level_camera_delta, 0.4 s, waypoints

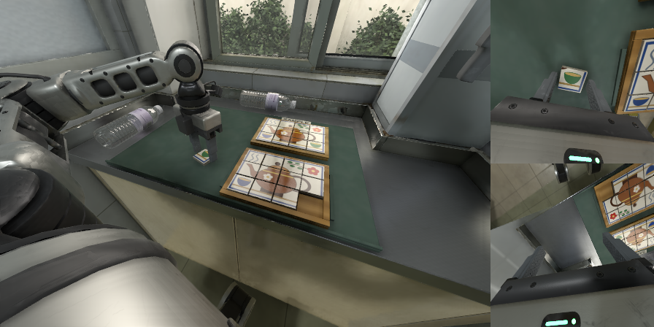R 285 39 157, 0 100 0, -83 0 56, 110. L -109 271 348, 0 100 0, 77 0 -64, 56. Base. Head 34 42. Camera 300, 0 67 74, 100 0 0

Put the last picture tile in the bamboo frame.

R500500500 L500503500 B500500500 E500500
